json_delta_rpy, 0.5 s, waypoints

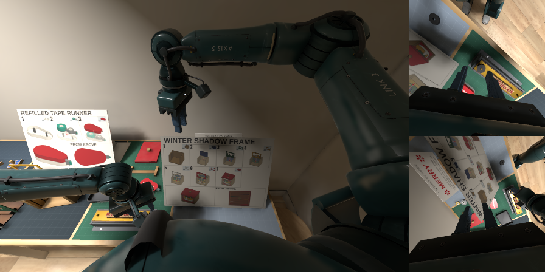R 452 -51 341, 0 0 -100, -83 56 0, 26. L 328 125 108, 0 0 -100, -15 99 0, 42. Base. Head -17 43. Camera 108 -24 609, 70 -21 -68, -29 -96 0

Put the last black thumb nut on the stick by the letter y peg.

{"right": {"position": {"x": 0.0, "y": -0.2, "z": -0.1}}, "left": {"position": {"x": -18.1, "y": -42.4, "z": 10.0}, "rotation": {"roll": -0.2, "pitch": 0.3, "yaw": 50.4}}}
